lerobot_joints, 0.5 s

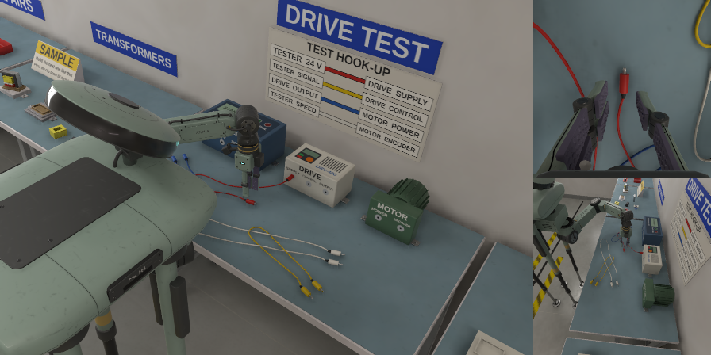R joints -69 101 74 115 -108 -97 29, 645 58 61, 1 -5 -100, -98 -20 0, 34. Torso joints 581. Base. Camera -371 -671 1053, 67 44 -60, 58 -81 5
{"j1.pos": -68.6, "j2.pos": 100.7, "j3.pos": 74.0, "j4.pos": 114.8, "j5.pos": -108.1, "j6.pos": -97.1, "j7.pos": 28.9, "grip.pos": 28, "t1.pos": 580.9, "forward.pos": 0.0, "left.pos": 0.0, "turn_left.pos": 0.0}

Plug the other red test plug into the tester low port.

{"j1.pos": -69.2, "j2.pos": 99.5, "j3.pos": 74.8, "j4.pos": 115.9, "j5.pos": -106.8, "j6.pos": -96.7, "j7.pos": 30.8, "grip.pos": 28, "t1.pos": 580.5, "forward.pos": 0.0, "left.pos": 0.0, "turn_left.pos": 0.0}
